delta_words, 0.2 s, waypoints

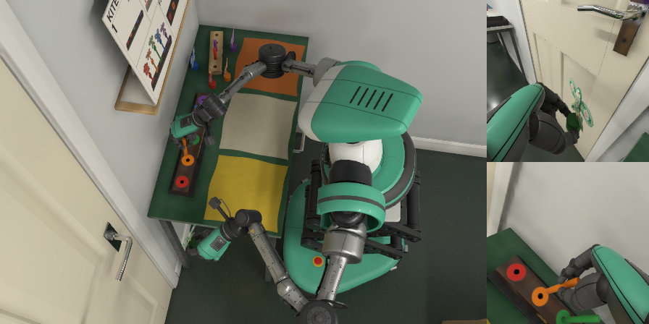R -224 1378 755, -5 100 0, -100 -5 -7, 3, tips 15 36 124, 24 52 125, 6 56 126, -10 42 58, -22 41 52. L -181 1410 430, -54 78 30, 49 1 87, 11, tips 15 -29 124, 15 -64 125, 6 -45 62, -10 -43 56, -22 -42 51. Base. Camera 2293, -2 89 45, 100 2 0

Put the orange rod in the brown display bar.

R left 3 down 29 away 3 tipaway 0 close 3t499507498i499498499m500496498r500500500l500500500 L right 0 close 11t502487497i502512497m500500500r500500500l500500500 B500500500
